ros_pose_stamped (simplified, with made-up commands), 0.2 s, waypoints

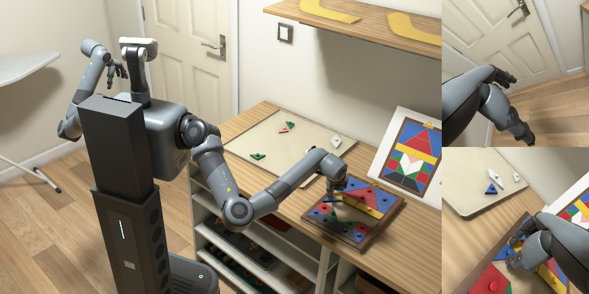R 260 -639 49, 0 0 -100, 99 -12 0, 10, tips 17 27 124, 25 64 126, 6 44 71, -13 41 63. L 450 426 228, 0 0 -100, -100 0 0, 96, tips 17 13 122, 29 -106 123, 6 -107 125, -18 -107 121. Base. Camera -999 -796 1105, 74 36 -57, 42 -91 -3
right_pose: {position: {x: 0.2599, y: -0.6390, z: 0.0489}, orientation: {x: -0.748, y: -0.664, z: 0.000, w: 0.003}}
right_gripper: {position: 0.0105}
right_thumb: {thumb_x: 0.0168, thumb_y: 0.0272, thumb_z: 0.1242}
right_index: {index_x: 0.0250, index_y: 0.0642, index_z: 0.1255}
right_middle: {middle_x: 0.0056, middle_y: 0.0442, middle_z: 0.0706}
right_ring: {ring_x: -0.0132, ring_y: 0.0407, ring_z: 0.0628}
left_pose: {position: {x: 0.4504, y: 0.4259, z: 0.2282}, orientation: {x: 0.707, y: -0.707, z: 0.000, w: 0.000}}
left_gripper: {position: 0.0960}
left_thumb: {thumb_x: 0.0169, thumb_y: 0.0126, thumb_z: 0.1220}
left_index: {index_x: 0.0291, index_y: -0.1060, index_z: 0.1235}
left_middle: {middle_x: 0.0056, middle_y: -0.1069, middle_z: 0.1246}
left_ring: {ring_x: -0.0180, ring_y: -0.1070, ring_z: 0.1210}
base: {forward: 0.0000, left: 0.0000, turn_left: 0.000}

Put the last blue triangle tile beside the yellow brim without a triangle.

right_pose: {position: {x: 0.2658, y: -0.6351, z: 0.0632}, orientation: {x: -0.748, y: -0.664, z: 0.000, w: 0.003}}
right_gripper: {position: 0.0144}
right_thumb: {thumb_x: 0.0172, thumb_y: 0.0243, thumb_z: 0.1241}
right_index: {index_x: 0.0256, index_y: 0.0678, index_z: 0.1254}
right_middle: {middle_x: 0.0056, middle_y: 0.0443, middle_z: 0.0735}
right_ring: {ring_x: -0.0133, ring_y: 0.0402, ring_z: 0.0654}
left_pose: {position: {x: 0.4506, y: 0.4261, z: 0.2280}, orientation: {x: 0.707, y: -0.707, z: 0.000, w: 0.000}}
base: {forward: 0.0000, left: -0.0002, turn_left: 0.001}
